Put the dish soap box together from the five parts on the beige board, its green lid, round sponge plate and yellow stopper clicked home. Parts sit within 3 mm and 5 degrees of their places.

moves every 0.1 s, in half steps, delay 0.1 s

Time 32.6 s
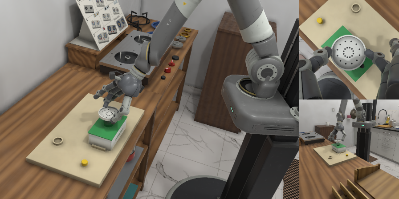C535 R481684487451584475459503591075t500448676i530598675m500547678r470598676e564541502

R500510500e492506502
R501510502e491506498
R500510500e491506496
R500512500e491506496
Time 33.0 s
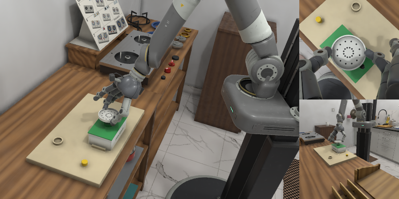C535 R481687487451584475459503591075t500448676i530598675m500547677r470598676e562542502

R502514499e488508495
R502516499e486508495
R502520499e485510498
R502524499e485514498
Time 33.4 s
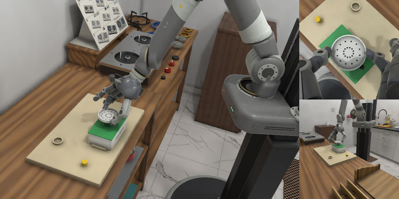C535 R481687487450583475459503591075t500449676i530598675m500547677r470598676e561542501

R502524499e487512497
Re487510499
hold
hold
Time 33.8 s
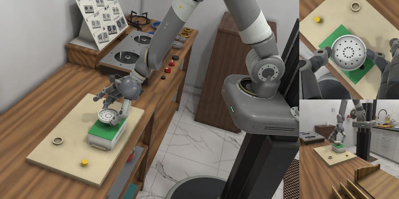C535 R481688487450583475459503591075t500449676i530598675m500547677r470598676e560543501

R502510499t500517498m500475496
R502502499t500501500m500499500
R501502498499500498500t500498500m500501501
Rt500497500m500502501
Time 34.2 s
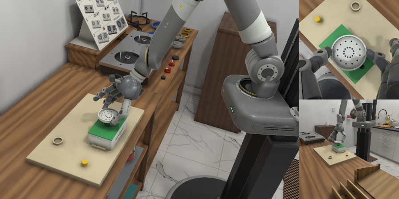C535 R481687487451584476459502591079t500447676i530598675m500550678r470598676e561542501

Rt500496500m500502501
R500498500t500493500i500508496m500507500r500508496
R500474500t500493500i500515491r500515491
R499452496500498500500t500505500i500525482m500495499r500525482
